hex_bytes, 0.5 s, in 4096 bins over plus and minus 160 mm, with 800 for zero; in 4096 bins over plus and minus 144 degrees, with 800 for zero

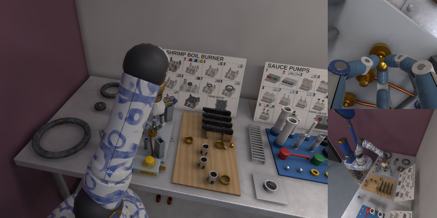R -7 635 670, 1 100 0, -13 0 -99, 11, tips 0 -14 146, 11 6 146, -12 7 146. Base. Camera 701, 4 62 78, 100 -6 0

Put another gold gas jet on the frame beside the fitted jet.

7D97F782E8037FF7EEFFF800800800800800800800800800800800800
